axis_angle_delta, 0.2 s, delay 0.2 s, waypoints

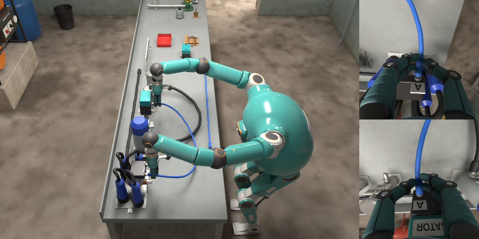R 627 -133 1060, 1 1 -100, 3 100 1, 8, tips 0 -14 144, 12 9 146, -12 12 146. L 623 366 1065, -1 0 -100, -2 100 0, 7, tips 0 15 145, 12 -7 146, -12 -12 146. Base. Camera 501 1310 2357, 0 -71 -70, -100 0 0

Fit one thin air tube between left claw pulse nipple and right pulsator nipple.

right position: 2.0 0.0 -0.5; rotation: 0.43 -0.88 0.21 0.7; gripper: 0.0; thumb: 0.0 3.3 -2.1; index: 0.0 -2.8 -1.6; middle: 0.0 -2.7 -1.4
left position: 1.9 -0.1 -0.4; rotation: -0.06 -0.99 -0.09 1.5; gripper: 0.0; thumb: 0.0 -3.3 -2.1; index: 0.0 2.8 -1.6; middle: 0.0 2.6 -1.4
base: 0.0 0.0 0.0
